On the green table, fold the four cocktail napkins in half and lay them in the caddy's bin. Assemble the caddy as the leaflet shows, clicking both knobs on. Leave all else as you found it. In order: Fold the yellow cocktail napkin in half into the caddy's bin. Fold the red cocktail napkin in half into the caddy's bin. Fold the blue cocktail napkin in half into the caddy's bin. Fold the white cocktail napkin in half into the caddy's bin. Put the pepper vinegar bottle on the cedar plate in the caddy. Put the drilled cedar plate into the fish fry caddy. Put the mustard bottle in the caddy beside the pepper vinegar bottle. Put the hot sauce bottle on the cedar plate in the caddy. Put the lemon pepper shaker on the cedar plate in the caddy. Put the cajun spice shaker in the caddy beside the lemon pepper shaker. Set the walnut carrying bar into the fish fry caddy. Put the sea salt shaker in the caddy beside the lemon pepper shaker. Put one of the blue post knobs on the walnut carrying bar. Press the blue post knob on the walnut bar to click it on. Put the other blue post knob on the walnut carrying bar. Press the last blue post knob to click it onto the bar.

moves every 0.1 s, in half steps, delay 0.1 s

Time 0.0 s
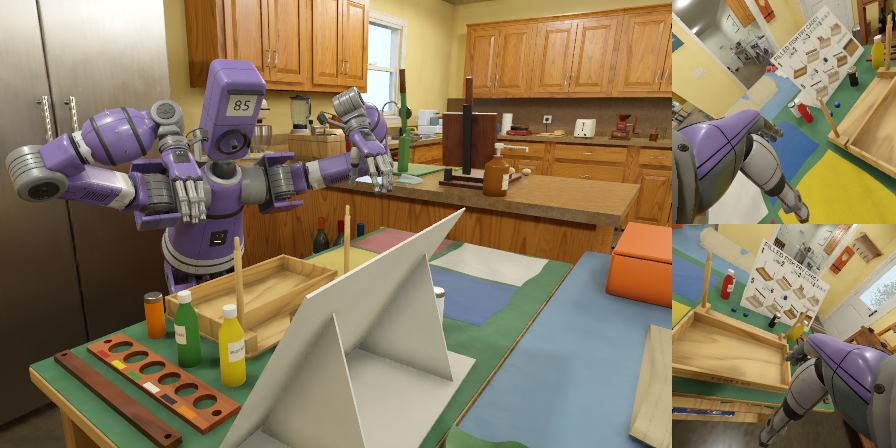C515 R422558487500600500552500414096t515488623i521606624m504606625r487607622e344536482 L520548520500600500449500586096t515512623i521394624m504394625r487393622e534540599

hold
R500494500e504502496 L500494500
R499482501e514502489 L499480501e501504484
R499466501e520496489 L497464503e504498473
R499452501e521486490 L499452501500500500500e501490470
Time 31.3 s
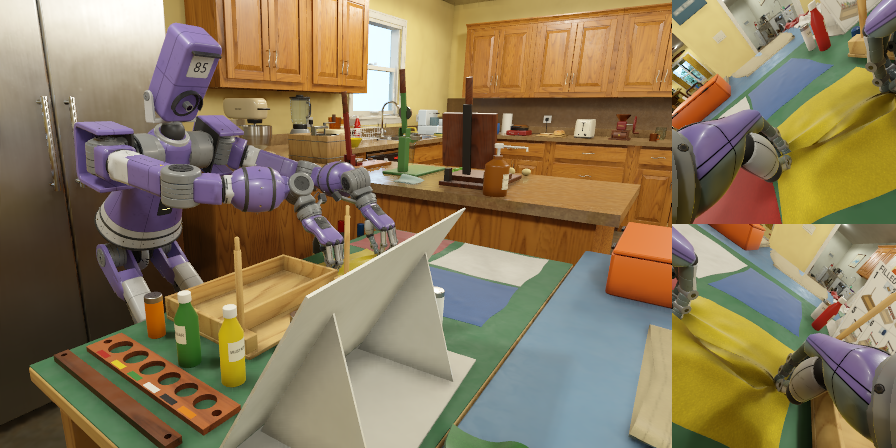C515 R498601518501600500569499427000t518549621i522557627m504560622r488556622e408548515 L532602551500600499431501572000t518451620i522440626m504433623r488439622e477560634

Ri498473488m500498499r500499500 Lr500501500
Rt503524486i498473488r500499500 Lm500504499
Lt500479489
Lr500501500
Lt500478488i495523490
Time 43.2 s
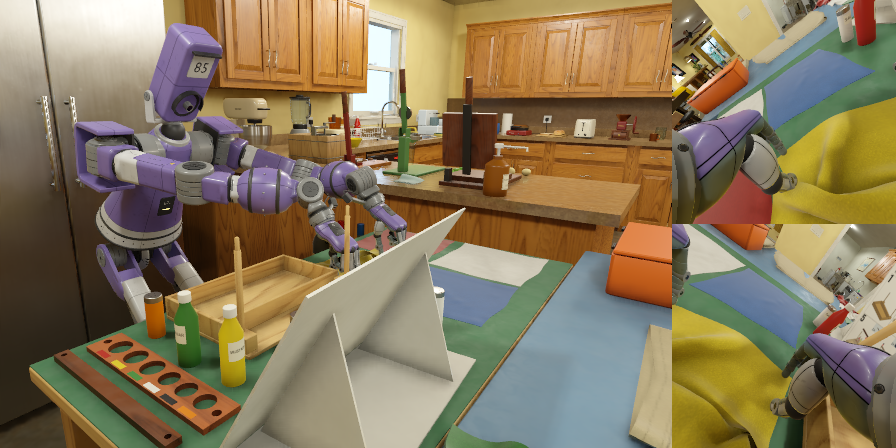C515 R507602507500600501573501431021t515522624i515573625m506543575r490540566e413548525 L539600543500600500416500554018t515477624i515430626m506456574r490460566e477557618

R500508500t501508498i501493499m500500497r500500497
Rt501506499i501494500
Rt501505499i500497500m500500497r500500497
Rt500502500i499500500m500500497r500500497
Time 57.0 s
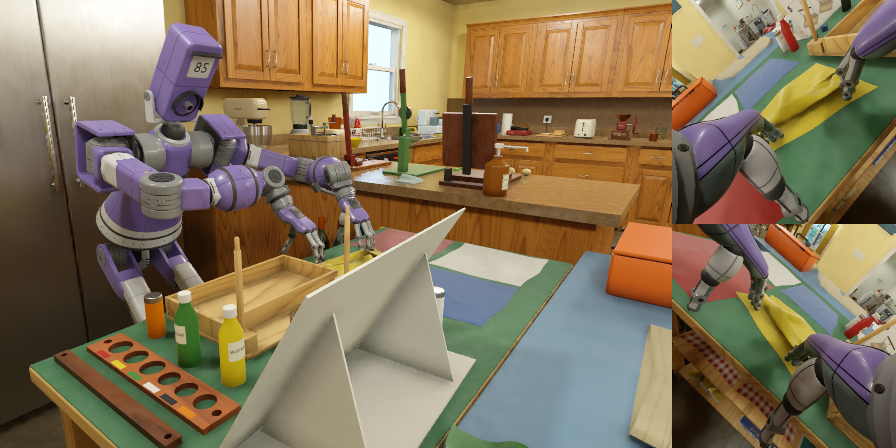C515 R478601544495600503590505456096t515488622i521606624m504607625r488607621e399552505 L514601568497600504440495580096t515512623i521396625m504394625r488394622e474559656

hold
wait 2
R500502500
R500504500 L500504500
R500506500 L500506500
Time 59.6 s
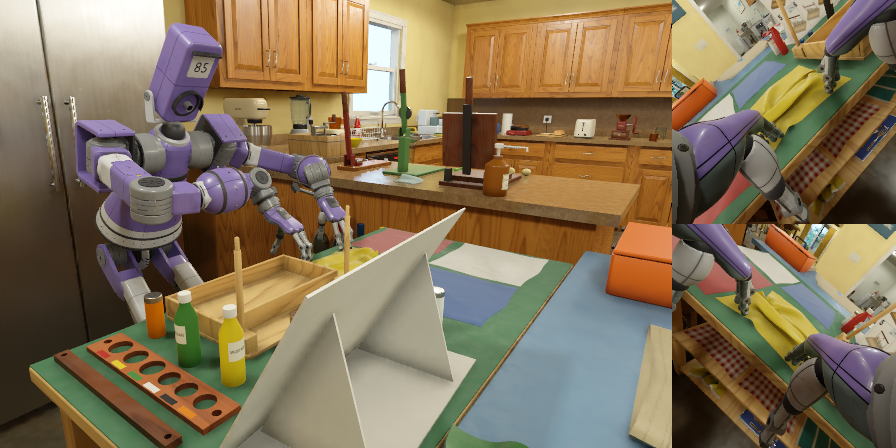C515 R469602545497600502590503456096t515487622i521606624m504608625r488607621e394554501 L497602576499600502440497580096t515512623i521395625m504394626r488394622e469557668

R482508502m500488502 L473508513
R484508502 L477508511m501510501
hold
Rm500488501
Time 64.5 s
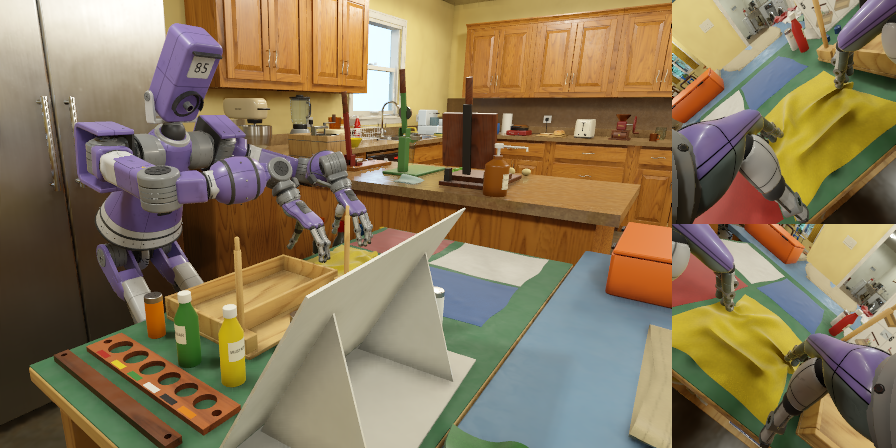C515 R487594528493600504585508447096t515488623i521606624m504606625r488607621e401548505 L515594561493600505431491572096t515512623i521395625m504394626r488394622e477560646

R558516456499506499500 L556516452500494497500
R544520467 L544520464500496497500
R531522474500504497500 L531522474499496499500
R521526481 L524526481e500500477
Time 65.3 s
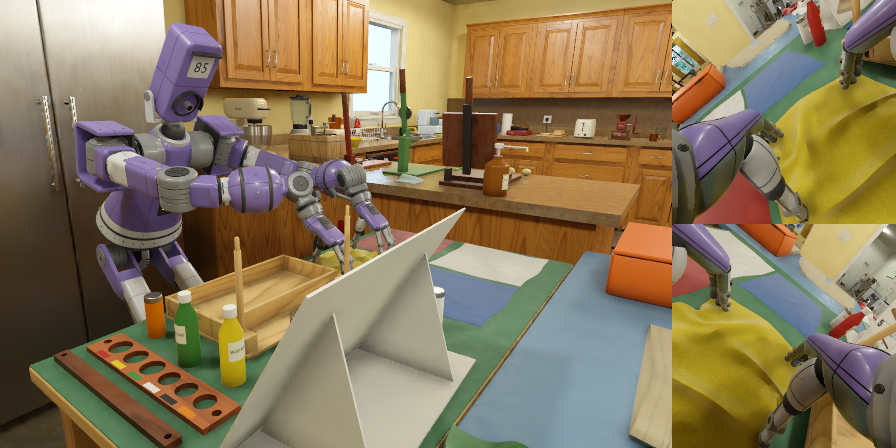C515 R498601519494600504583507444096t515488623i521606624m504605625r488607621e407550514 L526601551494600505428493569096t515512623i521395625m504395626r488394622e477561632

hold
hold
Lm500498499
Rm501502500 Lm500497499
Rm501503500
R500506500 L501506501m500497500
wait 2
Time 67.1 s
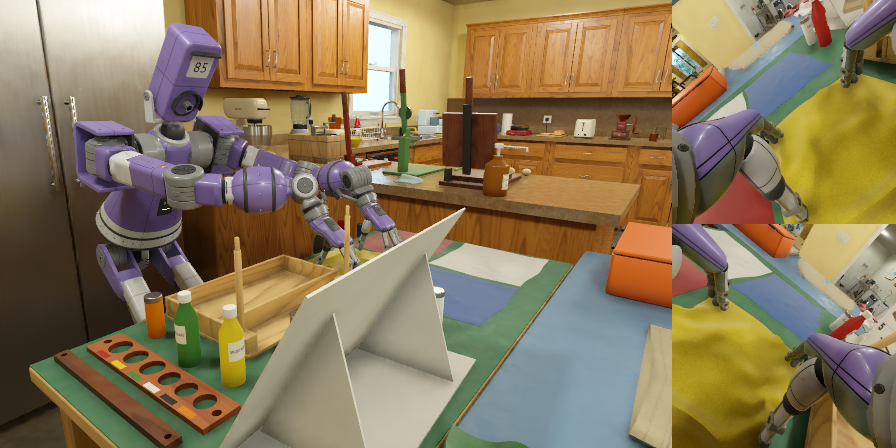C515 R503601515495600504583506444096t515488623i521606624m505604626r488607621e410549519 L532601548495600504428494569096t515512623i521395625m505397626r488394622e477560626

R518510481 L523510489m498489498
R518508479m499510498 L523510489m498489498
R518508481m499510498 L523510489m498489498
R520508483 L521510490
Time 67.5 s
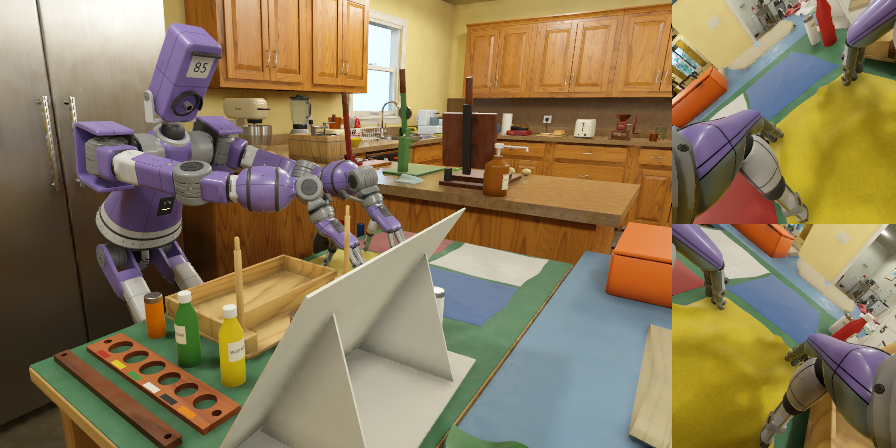C515 R507601511495600504583506444096t515488623i521606624m504608625r488607621e414547526 L536601546495600504428494569096t515512623i521395625m504393625r488394622e477558621

R514508486 L517510491
hold
hold
R500508497500500503500m500505500 L503508500
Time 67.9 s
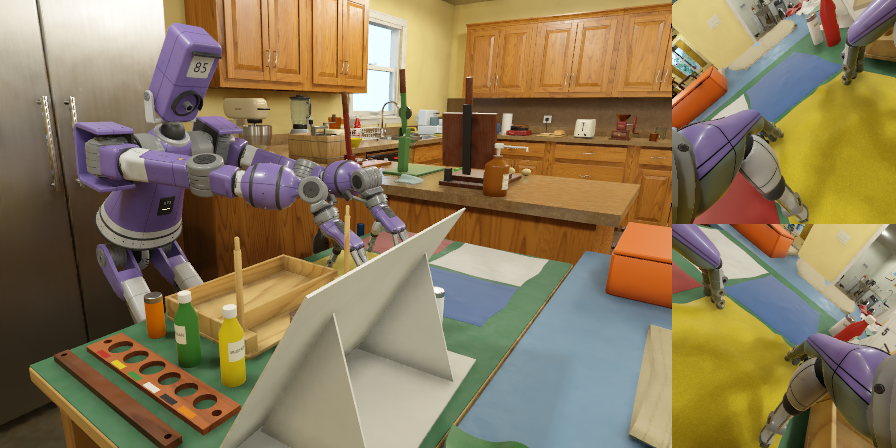C515 R509602510495600504583506444096t515488622i521606624m503609625r488607621e418545536 L537601545495600504428494569096t515512623i521395625m504392625r488394622e477557618

Rm500504500 Lm499494499
R499508499m500504500
Rm500504500 Lm499496500
Rm500503500 Lm499497500
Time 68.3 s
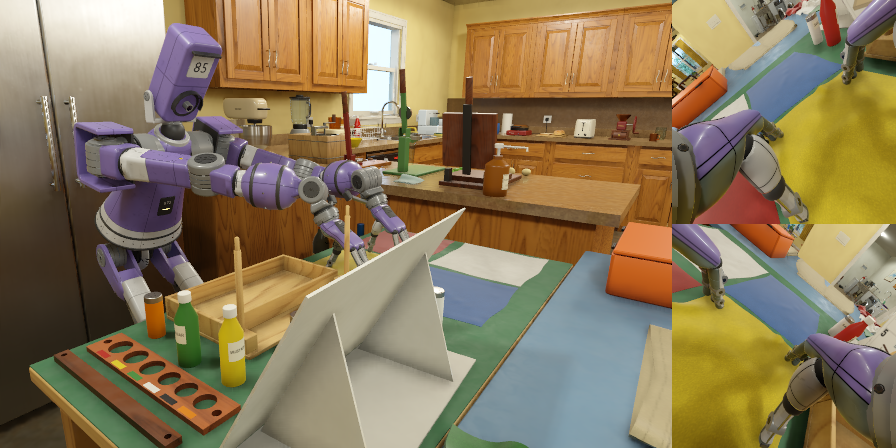C515 R509601510495600503583506444096t515487622i521606624m504608625r488607621e418544537 L537601545495600504428494569096t515512623i521395625m504391625r488394622e477557618

hold
Lm499497500
Rm500503500 Lm499498500
Rm500502500
Lm499499500
hold
Rm500502500 Lm499499500
Lm499500500
Rm500501499
hold
Rm500501500 Lm499500500
Lm499501500
hold
Rm500500501 Lm499501501
R497502500e494500486 L501502501
R497496500504502501500e490504470 L500496503501498501500m499502501
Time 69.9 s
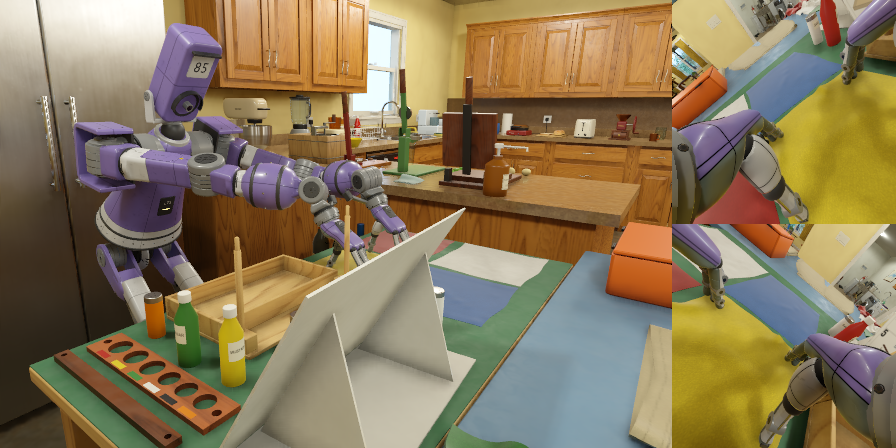C515 R509601510495600503583506444096t515488622i521606624m504608625r488607621e418544536 L538601545495600504428494569096t515512623i521395625m504392625r488394622e477557618

R496492501503502500500 L499494504
R494490503503504500500m500499500 L494494506500498500500
R486494509 L485494510500496500500m501500500
R476496516500504500500 L477496517500494500500
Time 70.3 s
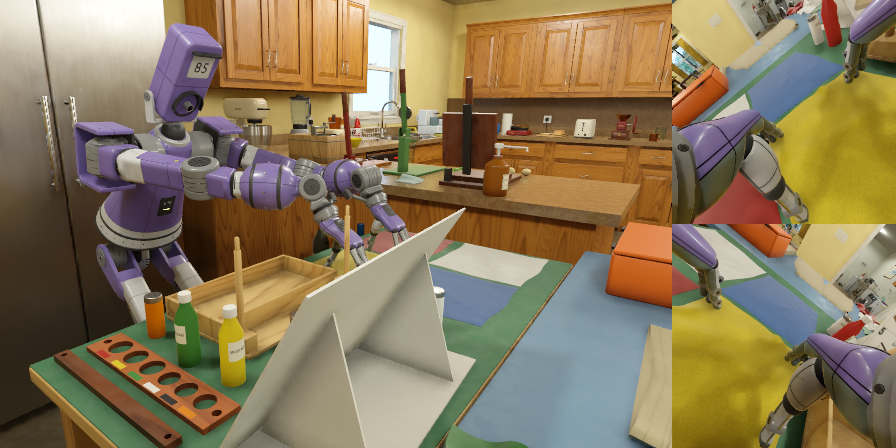C515 R508600510495600504582507443096t515488622i521606624m504607625r488607621e415546528 L536600546495600504427493568096t515512623i521395625m503394625r488394622e477558621

R469500520500504500500 L470498519500494500500
R469500520501504501500e473506454 L469500520500494500500
R475504520501504501500e483500469 L473504516500494500500
R483508517500506500500 L479508513501494501500
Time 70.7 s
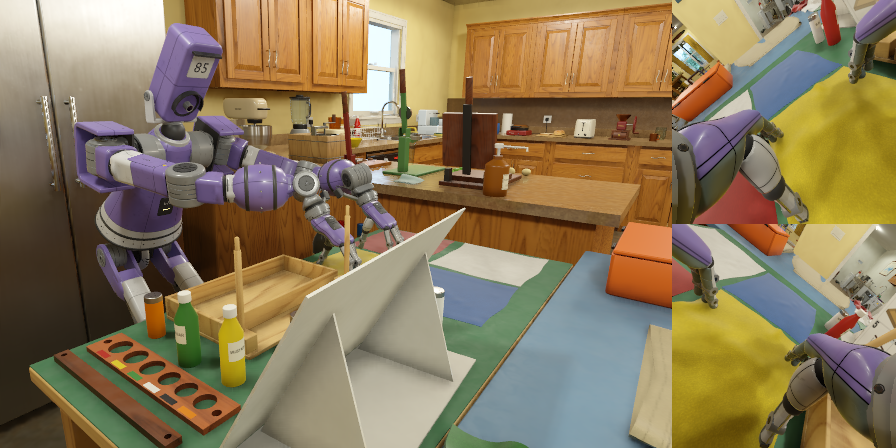C515 R502600514495600504580506440096t515488622i521606624m504607625r488607621e409548517 L530600550496600504424494564096t515512623i521395625m504394625r488394622e477560628

R489512511 L486510509500496503500
R492510509501504501500 L490510504499496501500
R494508506 L494508503
hold
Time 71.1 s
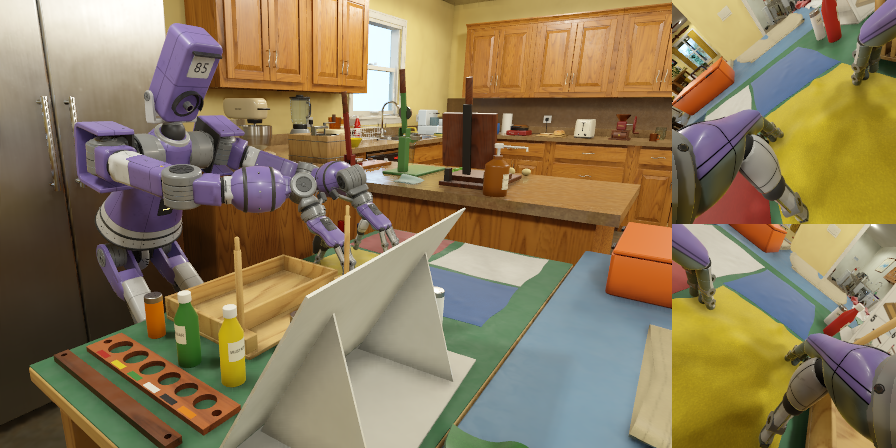C515 R500601516495600504578506438096t515488623i521606624m504609625r488607621e408549516 L528601551495600503422494562096t515512623i521395625m504392625r488394622e477561631

Rm500497501 L499506501
Rm500496501 Lm500503500
Rm500495501 Lm501504501
hold
Rm500494501 Lm501505501
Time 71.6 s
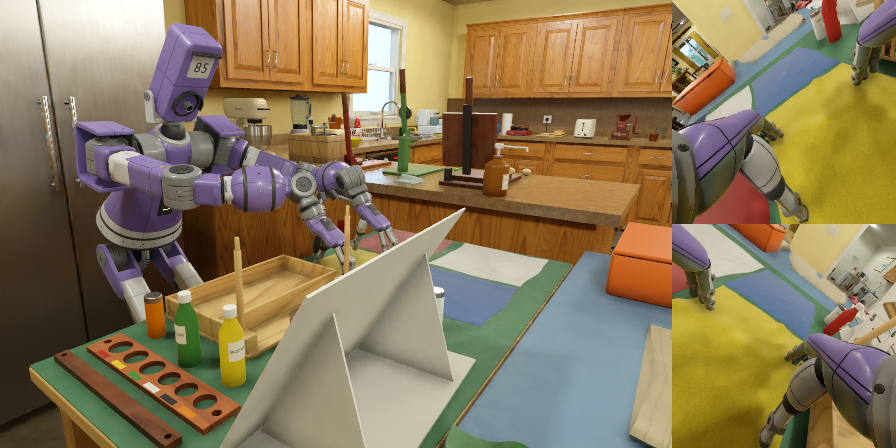C515 R500602516496600504578506438096t515488622i521606624m504608625r488607621e408549516 L528602551496600503422495562096t515512623i521395625m504392624r488394622e477562631

R500506500m500494501 L500506500
Rm500493501 L500508500m500506501
R499506501
R499508501m500493502 Lm500506502
Rm500493502
R493508504m500492502 L494508506
R489508509 L489508509
R485508513m500491502 L485508513m500507501
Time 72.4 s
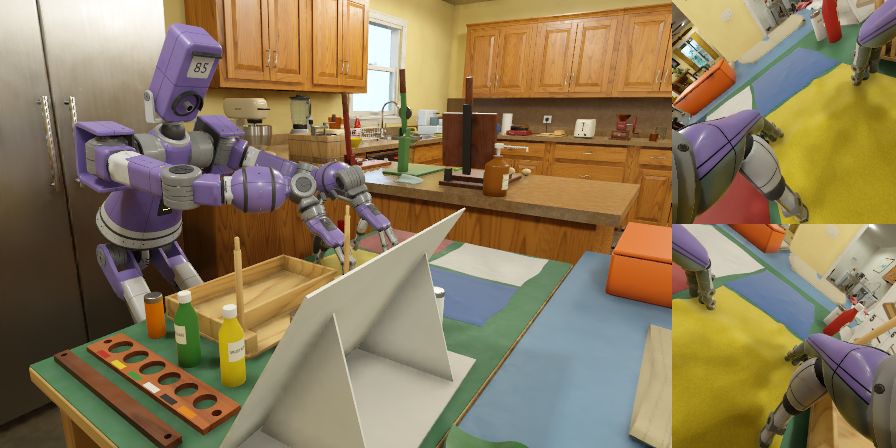C515 R500602517496600503578505438096t515487622i521606624m504609625r488607621e408549515 L528602551496600503422495562096t515512623i521395625m504391625r488394622e477562632

R483506514 L483508514m500508501
R483506514m500490502 L483508514m500509501
R483506514m500490502 L483508514m500509502
R483508514m500490501 L483508514
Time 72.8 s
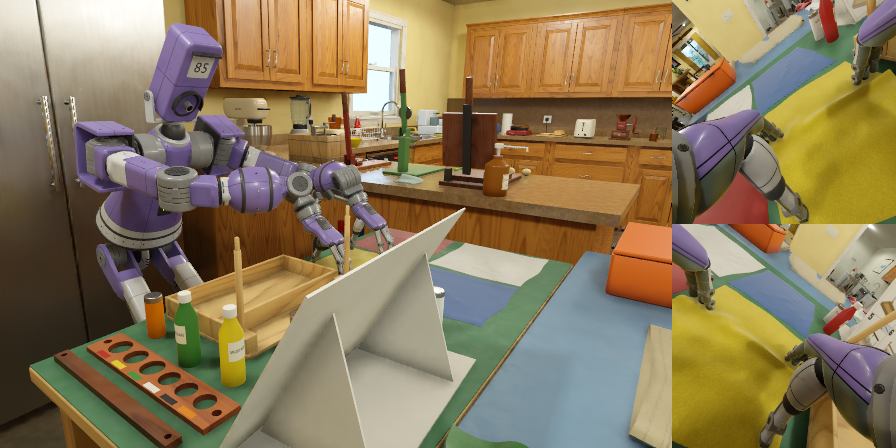C515 R497602519496600503578505438096t515488622i521606624m504608625r488607621e406550512 L525602554496600502422495562096t515512623i521395625m504392625r488394622e477563636

R483508514 L483508514
R482506513m501489501 L483508514m500509502
R483506514 L483508514
R483506514 L483508514
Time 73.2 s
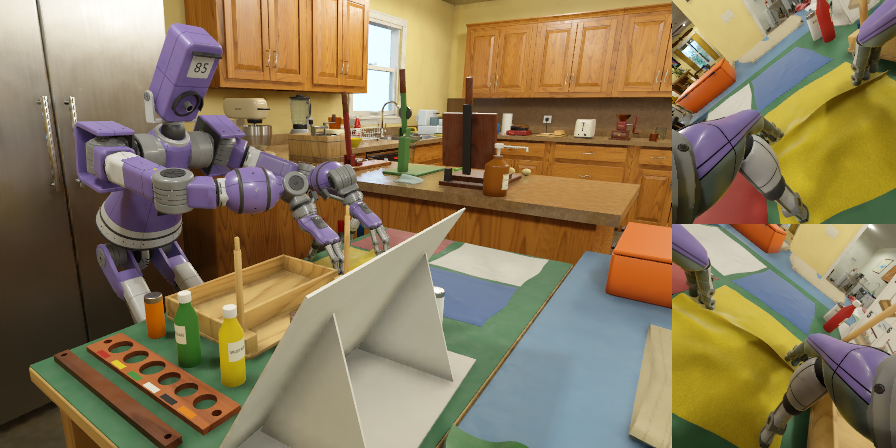C515 R494602521496600503578505438096t515488622i521606624m504605625r488607621e404550510 L522602556496600502422496562096t515512623i521395625m504392625r488394622e476563640

R483506514m500492502 L482508513m500509501
R487506510m500493502 L487508510m500509501
hold
hold
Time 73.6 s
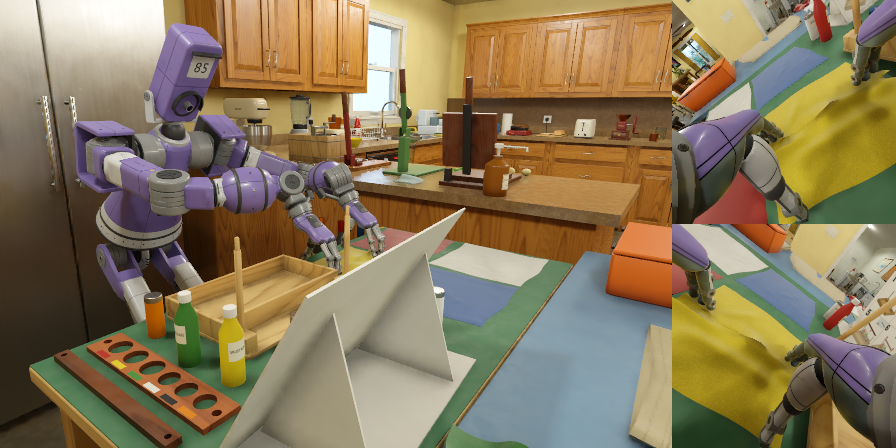C515 R491601523496600503578505438096t515488623i521606624m504606625r488607621e403551509 L519602558496600502422496562096t515512623i521395624m504394625r488394622e476563642

hold
Rm500493501
hold
Rm499493501 Li500498499
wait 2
Rm499494501 Lm500507501
hold
Li500496498
hold
Li500495498m500506501
hold
Li500495498m500506502
Rm500494501 Li500497499
Li500499500m500506502
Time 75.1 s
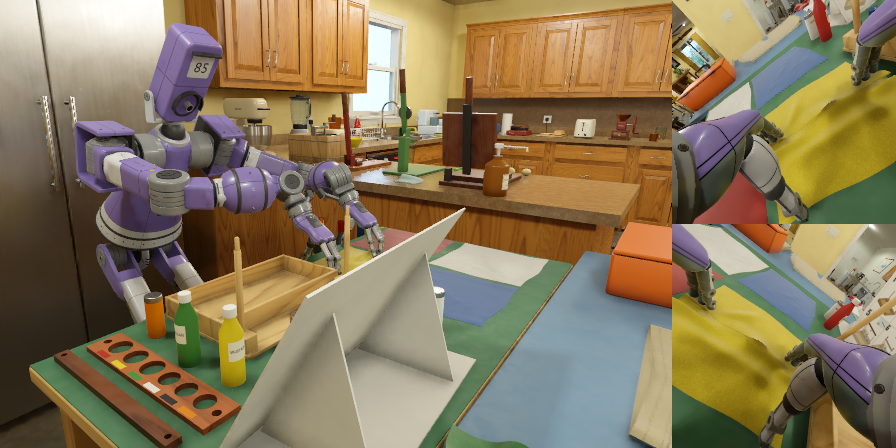C515 R491601523496600504578505438096t515488623i521606624m504606625r488607621e403551509 L519601558496600502422495562096t515512623i521394624m504394625r488394622e476563642

hold
Li500501500m500505501
hold
Rm500494501
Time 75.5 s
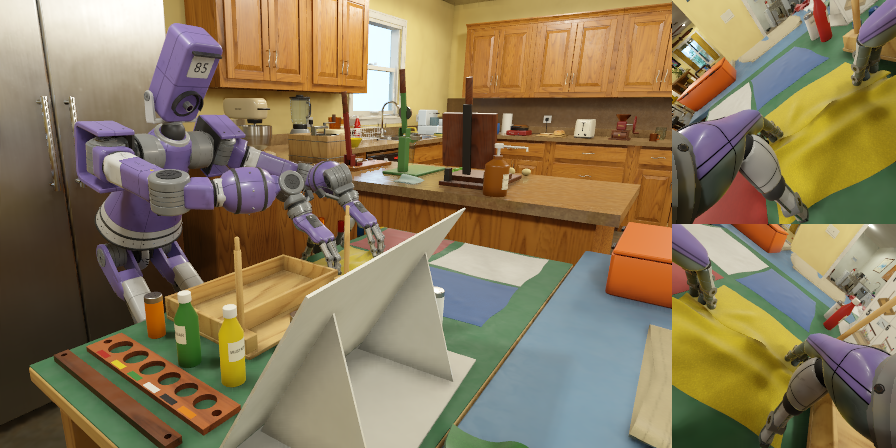C515 R491601523496600504578505438096t515488623i521606624m504606625r488607621e403551509 L519601558496600502422495562096t515512623i521394624m504394626r488394622e476563642

hold
hold
Rm500495501 Lm499505500
hold
hold
Lm500504501
hold
L499508501
L499508501503500503500
hold
hold
hold
Rm499495501
hold
hold
Rm499495502
Lm499505502
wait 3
Rm500495501
hold
hold
Rm500495500
R499508501
hold
Lm500504500
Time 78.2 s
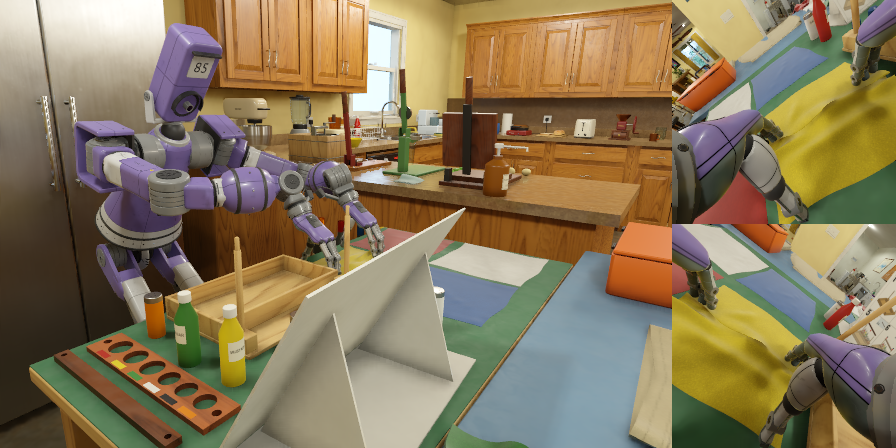C515 R491602524496600504578505438096t515488623i521606624m504607625r488607621e403551509 L519602558496600503422495562096t515512623i521394624m504394625r488394622e476563642

hold
hold
Rm500494501
hold
hold
hold
hold
Rm500494502 Lm500504501
Lm500504502
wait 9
Rm500493501
hold
hold
Lm500504500
hold
hold
hold
Lm499504501
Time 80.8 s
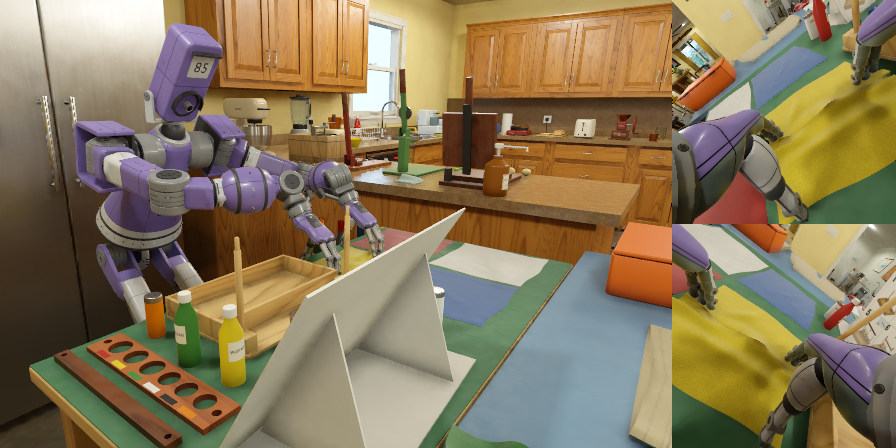C515 R491601523496600503578505438096t515488623i521606624m504606625r488607621e403551509 L519601558496600503422495562096t515512623i521394624m504394626r488394622e476563642

hold
hold
hold
hold
Lm500504502
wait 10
R503508497 L504508499
R510508493 L510508493
R515508487 L515510487
R520508486m499497500 L520510486m499500500
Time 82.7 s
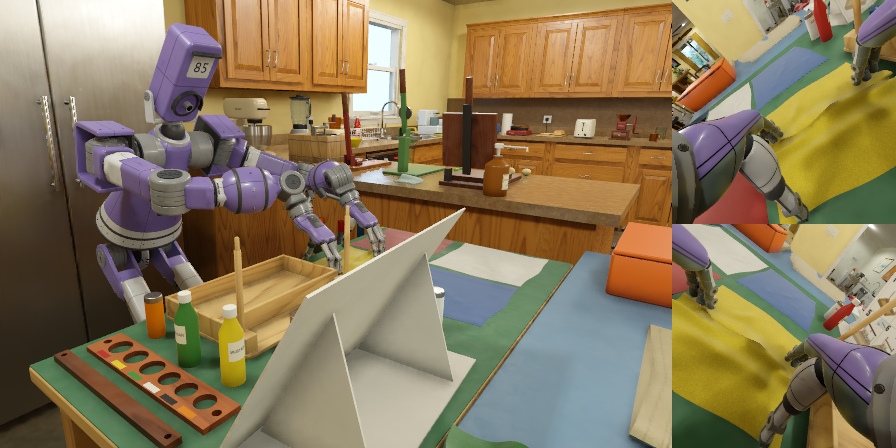C515 R493601522496600503578505438096t515488623i521606624m504600626r488607621e404551510 L521601557496600503422495562096t515512623i521394624m504400626r488394622e476563640

R521510484m500501500 L521510484
R523510483m500507500 L523510483m499491499
R522508480m500512500 L523510483m500488499
R522508480m500515500 L524510481m500485498
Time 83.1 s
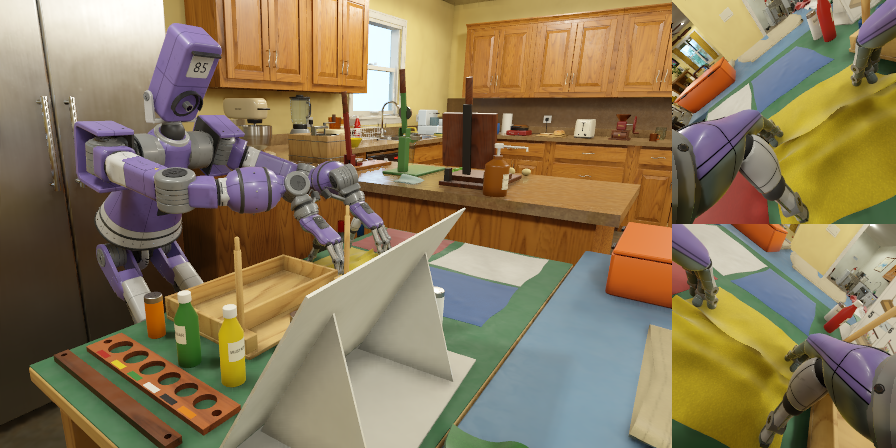C515 R497601520495600504578506438096t515488623i521606624m504593625r488607621e406550513 L524601554496600503422495562096t515512623i521394624m504403626r488394622e476563635

R521508481m500517499 L523510483m500485498
R521510481m500519499 L521510481m500485498
R518510484m501519498 L517510486m500487498
Rm501518498 L511508491m500489499
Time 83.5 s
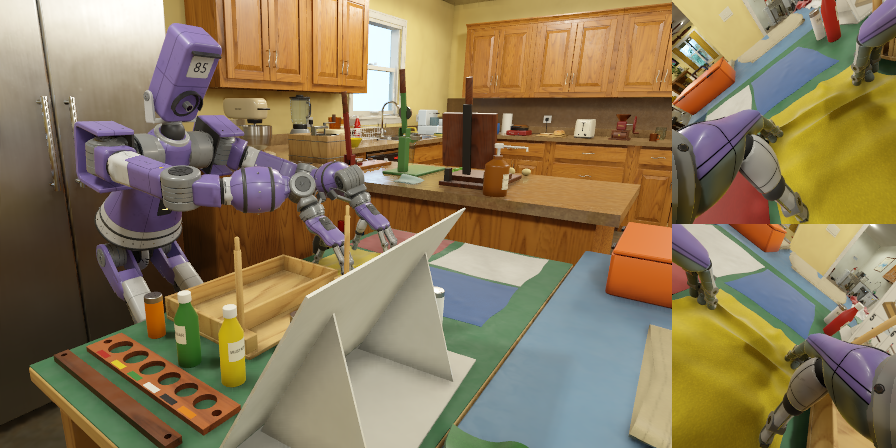C515 R500601517495600504578506438096t515488623i521606624m503602626r488607621e409550516 L528602551496600503422495562096t515512623i521394624m504393624r488394622e477562630

R504510493m501517497 L506508497
hold
Lm500496500
Rm500505499 Lm500497500
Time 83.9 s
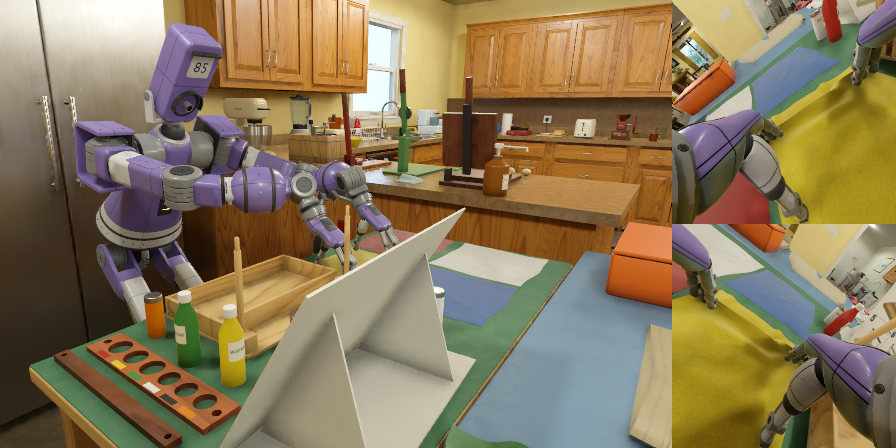C515 R501602516496600504578506438096t515488623i521606624m504614624r488607621e409550517 L528602551496600503422495562096t515512623i521394624m504389625r488394622e477562630

R503504497m500502500 L501506499m500498500
R501494499503500503500m500501500 L499496501503500503500m500499500
R499482501m500499500 L493484504504500504500
R489476509503498503500m500496501 L487478510m500502500
R479480516t500499500m500493501 L480478514m500504500
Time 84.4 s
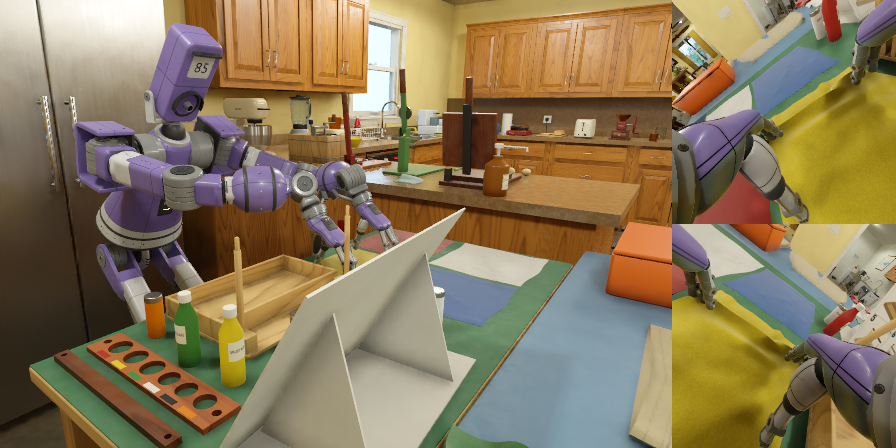C515 R500600516495600505578507438096t515488623i521606624m504614624r488607621e408548516 L528600551494600505422493562096t515512623i521394624m504388625r488394622e477561631

R483490511m500494501 L485488513m500505500
Rt500500501
hold
Rm500499500
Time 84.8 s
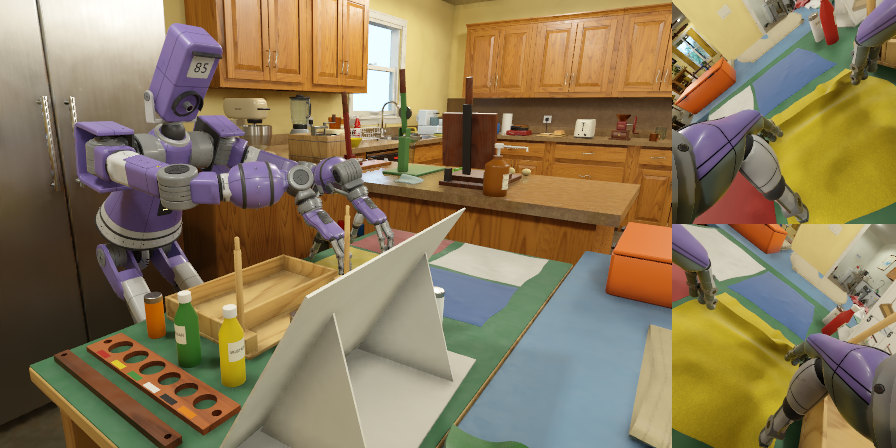C515 R498598518494600505578508438096t515487623i521606624m504607625r488607621e407548514 L525598553494600505422492562096t515512623i521394624m504393625r488394622e477561633

hold
hold
Lm500504501
Li498500500m500523498r500515501
Li496500500m501550481r501548490
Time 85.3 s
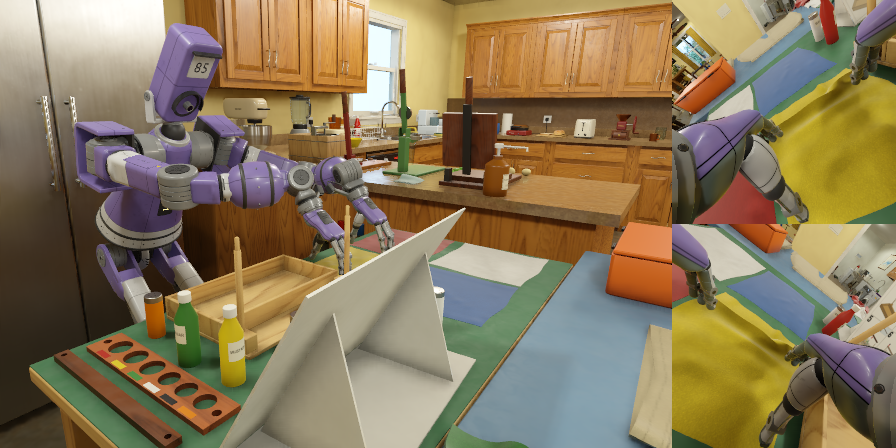C515 R498598518494600505578508438096t515488623i521606624m504607625r488607621e407548514 L525598553494600505422492562096t515512623i521394624m504396625r488394622e477561633

Li495500500m502555457r502561465
Lm502536456r502548449
Li498501500m501514472r502520459
Lr501504480
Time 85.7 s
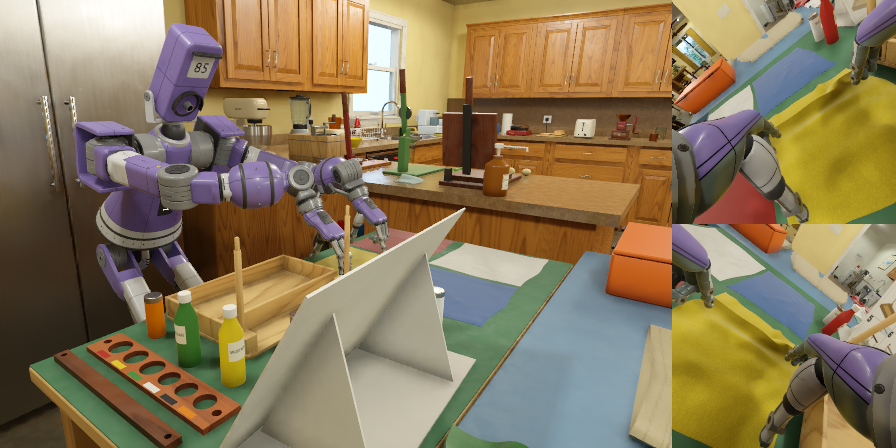C515 R498598518494600505578508438096t515488623i521606624m504607625r488607621e407548514 L525598553494600505422492562072t515512623i516394624m506455582r490460581e477561633

Lm500501495r501501493
Lr500499495
hold
Rm500499500
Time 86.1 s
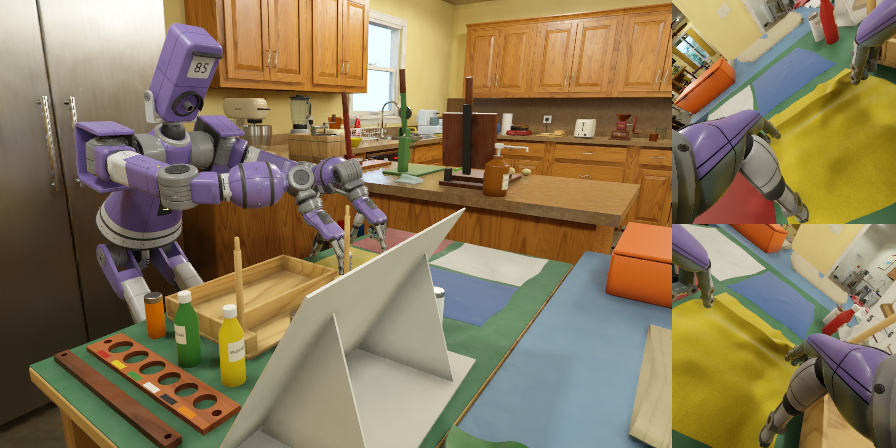C515 R498598518494600505578508438096t515488623i521606624m504607625r488607621e407548514 L525598553494600505422492562071t515512623i515395624m506456575r490460567e477561633

Ri498500500m499485500r500491501
Ri496500500m500453485r500462497
Ri495500500m501445465r501437471
Rm502457453r502445452
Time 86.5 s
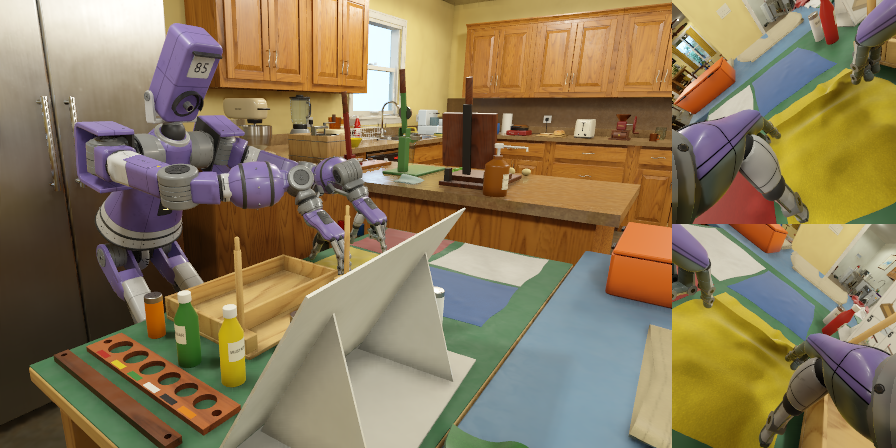C515 R498598518494600505578508438086t515488623i518606624m504573618r488582621e407548514 L525598553494600505422492562071t515512623i515395624m506456575r490460566e477561633

Rm502482464r502473451
Rr501495472
hold
Rt500499500r500500496
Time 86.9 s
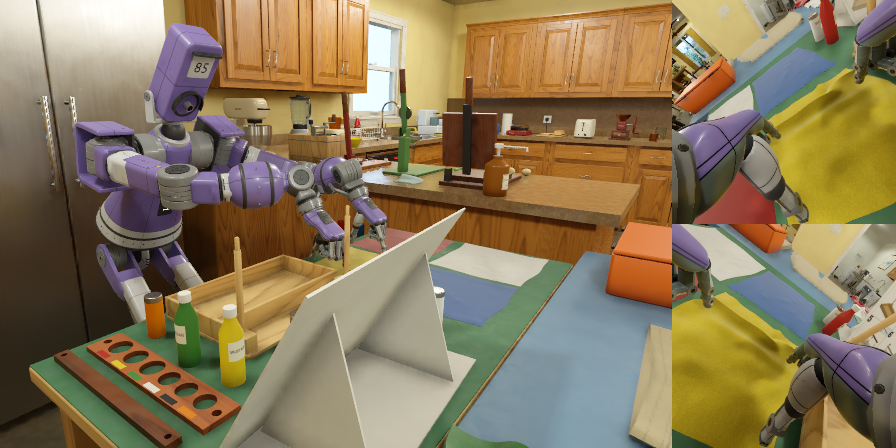C515 R498598518494600505578508438070t515489623i516604624m506544575r490540568e407548514 L525598553494600505422492562071t515512623i515395624m506456575r490460566e477561633

hold
hold
hold
hold
hold
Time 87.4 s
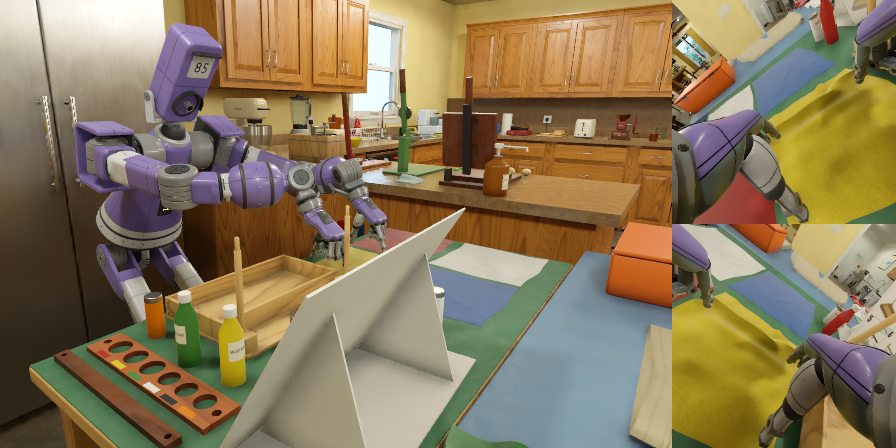C515 R498598518494600505578508438071t515488623i516604624m506544575r490540566e407548514 L525598553494600505422492562071t515512623i515395624m506456575r490460566e477561633

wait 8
R500508500 L503508503
R499514499499502499500 L506514506
R499520499 L506520508
R497516497 L504518507499502499500
R499512499 L504512504
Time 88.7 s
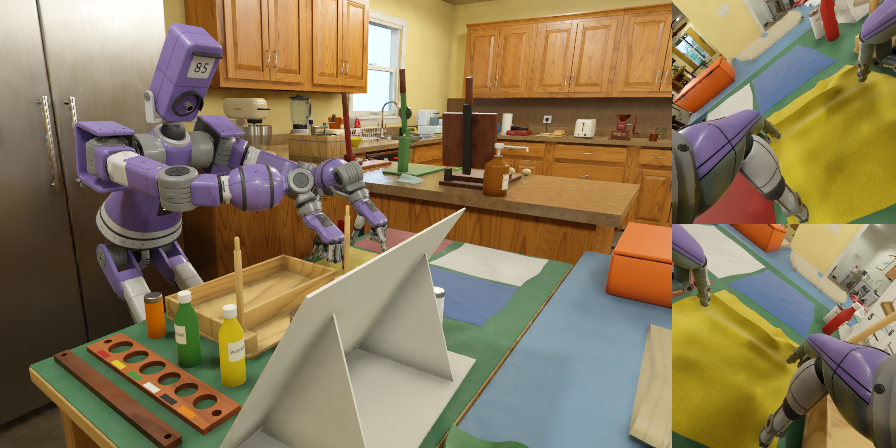C515 R498600518494600505578507438071t515488623i516604624m506544575r490540566e407550514 L526600554494600505422492562071t515512623i515395624m506456575r490460566e477562634

R499504499
L500500500
hold
hold
hold
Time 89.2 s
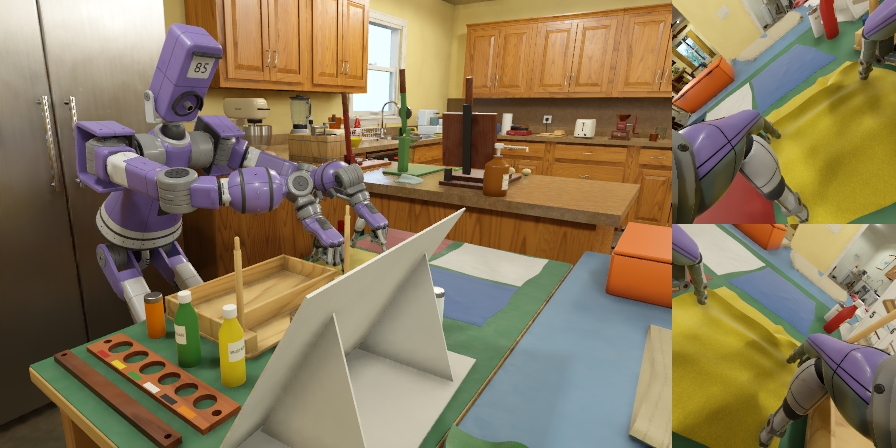C515 R497601518495600505578507438071t515488623i516604624m506544575r490540566e406550513 L526601555495600504422493563071t515512623i515395624m506456575r490460566e477562634

R500502500 L500502500
R500504500 L500504500
R499506501 L500506500
R499506501 L500506500
R500508500 L500508500
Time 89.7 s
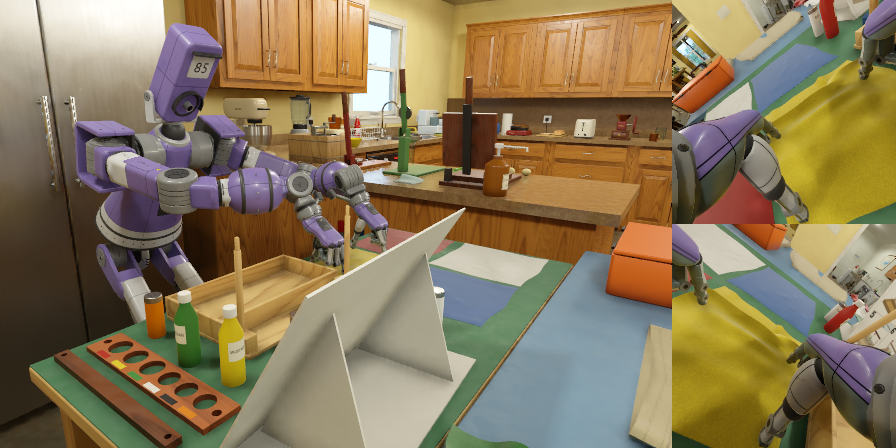C515 R497602518495600505578507438071t515488623i515605624m506544575r490540566e406551513 L526602555495600504422493563071t515512623i515394624m506456575r490460566e477563634

R500508500 L499508501
R496506504i500502499 L496508504
R490506507 L490506507
R487506510 L487506510
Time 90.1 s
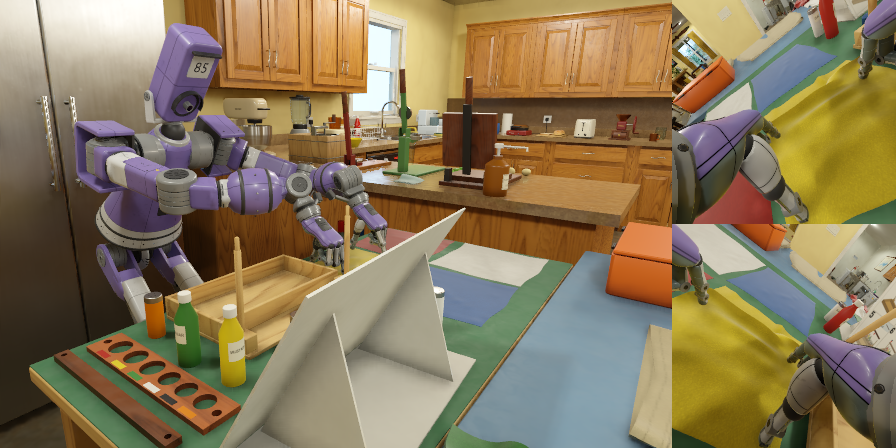C515 R497602519495600504578506438072t515488623i515606623m506544575r490540566e406551513 L526602555495600504422494563073t515512623i515392622m506456575r490460566e476563636

R485506513 L486506511
R483506511 L485504513i501505502
R483506511 L485506513i501507502
R485506513i500498501 L485506513
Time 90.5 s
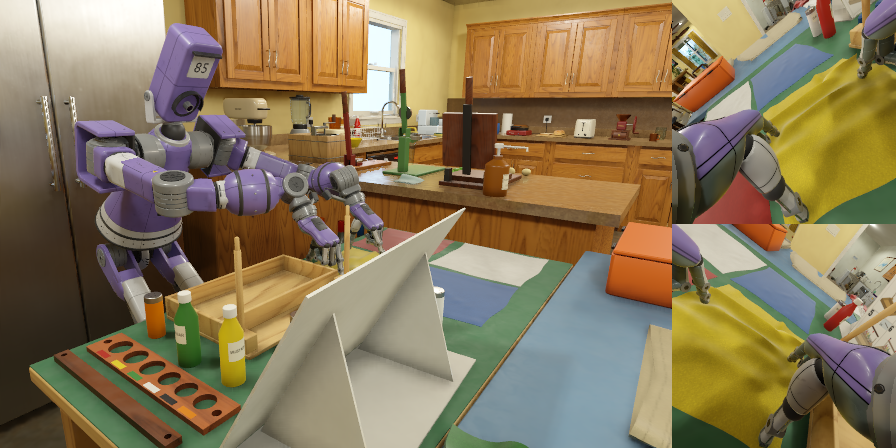C515 R494602521496600504578506438073t515488623i515608623m506544575r490540566e404552511 L523603557496600504422494563073t515512623i515390622m506456575r490460566e476564639

R486506511 L485506513i500508503
R489504509i500497501 Li500509503
Ri500495502 L494506506i500511504
R497504503i500494502 Li500513504
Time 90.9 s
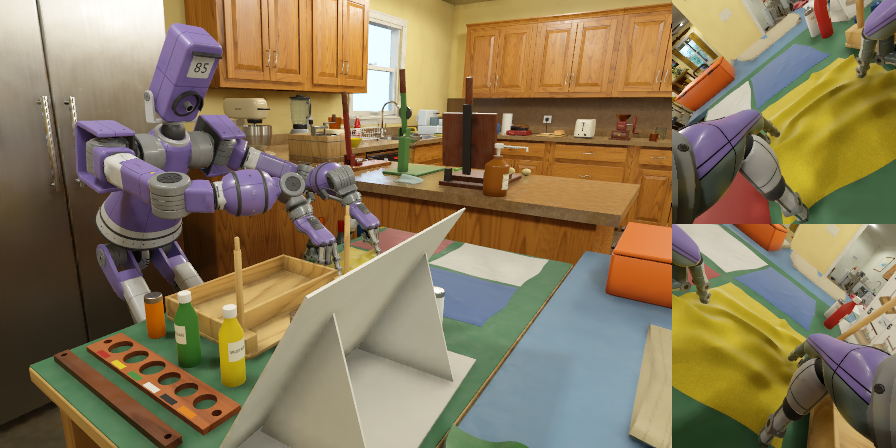C515 R492602522496600504578506438074t515488623i515610622m506544575r490540566e403553510 L521603559496600503422495563073t515512623i515392622m506456575r490460566e475564641

Ri500493503 Li501514504
Ri500492503 Li501515504
Ri500492503 Li501515504
Ri500491503
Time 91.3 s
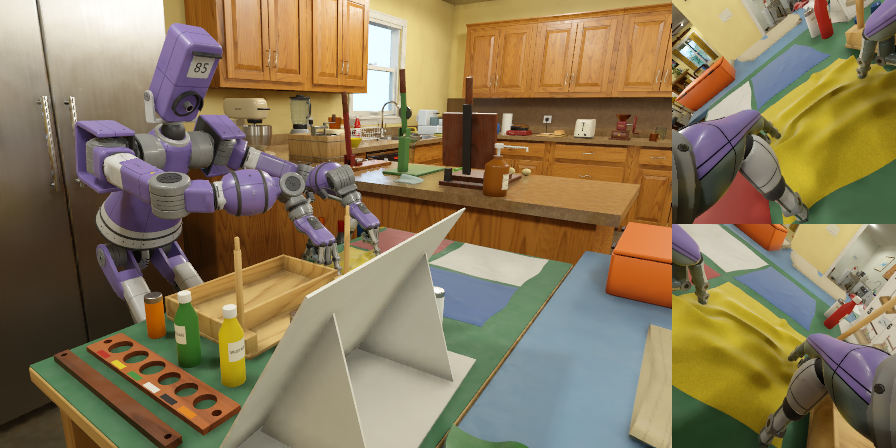C515 R492602522496600504578506438073t515488623i515608623m506544575r490540566e403553510 L521602559496600503422495563070t515512623i515396624m506456575r490460566e476564641

hold
Ri500491503
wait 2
Ri500491503
hold
Ri501491503
Ri501491503
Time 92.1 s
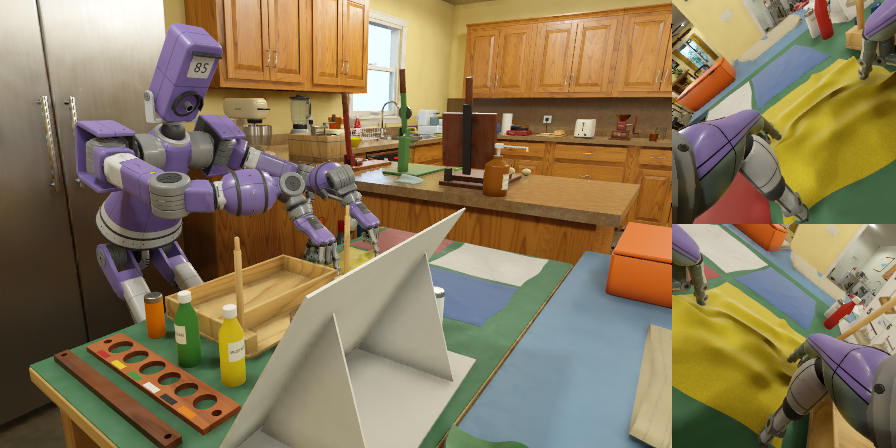C515 R492602522496600504578506437071t515488623i515605624m506544575r490540566e403553510 L521602559496600503422495563070t515512623i515397625m506456575r490460566e475564641

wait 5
Ri500493502
hold
hold
Li500511502
Ri500495501
Ri501496501
hold
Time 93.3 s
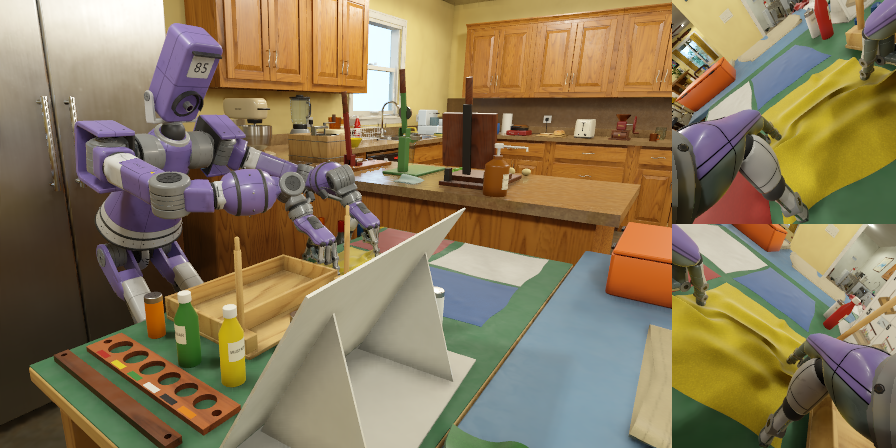C515 R492602522496600504578505437070t515488623i515603625m506544575r490540566e403553509 L521602559496600503422495563070t515512623i515398624m506456575r490460566e475564641

Ri501497501
Ri500498500
Ri500498500
R497498503i500499500 L496498504504498504500
R496482504 L497484506506498506500
R493470507501498504500i500501499 L494472509
R489468511i500506498 L489468511501500504500i500499500
R469474526i500507498 L469472526i500489498
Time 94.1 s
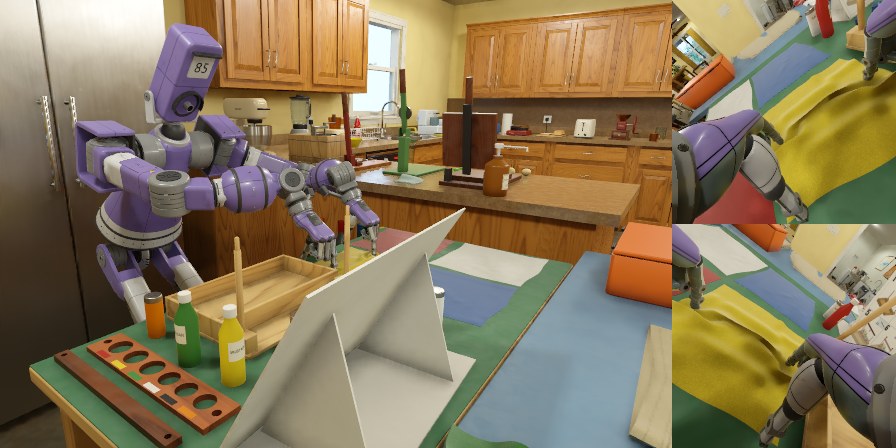C515 R491598523494600504578507438068t515488623i515598626m506544575r490540566e403551509 L520599560494600505422492562065t515512623i515408626m506456575r490460566e476562642

R447480543 L447478543i500488497
R434490550e477502475 L434490553i500491498
R434504553i500502499e479506479 L431504553
R445518544 L442520544501500501500
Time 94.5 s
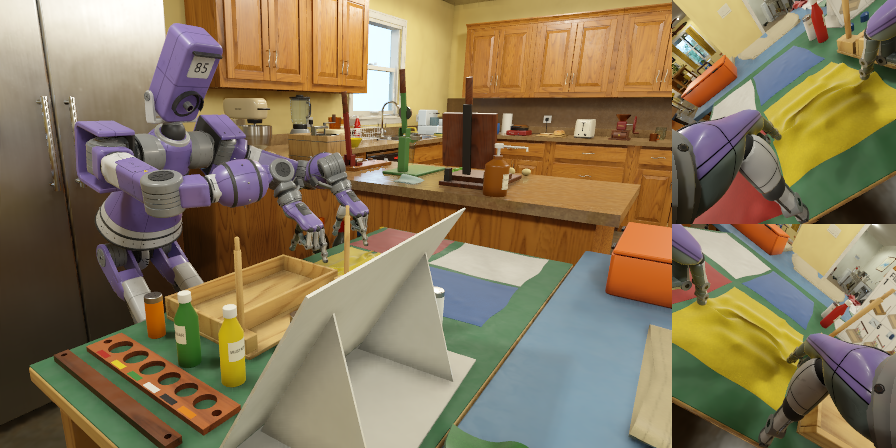C515 R480595531494600504578507438071t515488623i515605624m506544575r490540566e398551504 L509595568494600505422492562071t515512623i515395624m506456575r490460566e474561654

R458530534 L458528534
R473532521 L473530521
R482534513 L485532513
R490524507 L492524506
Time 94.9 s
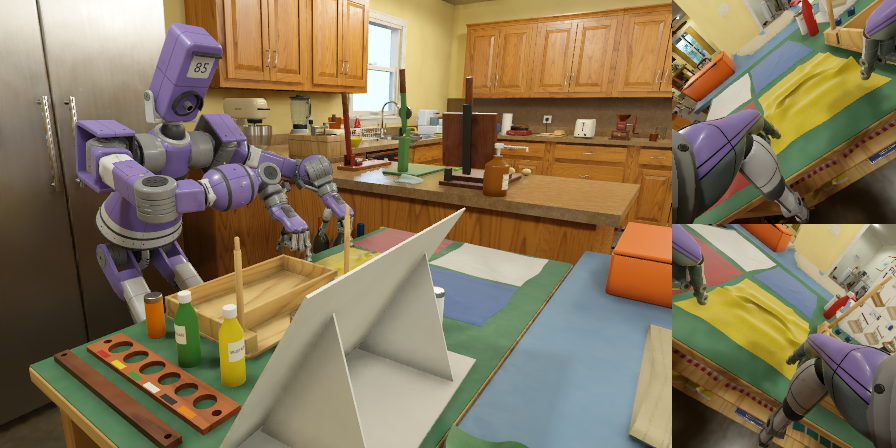C515 R472600538494600504578507438070t515488623i515602625m506544575r490540566e396555503 L501600575493600505422491562071t515512623i515395624m506457575r490460566e471562661

hold
R500506500i500504499 L499508501
hold
Ri500504499
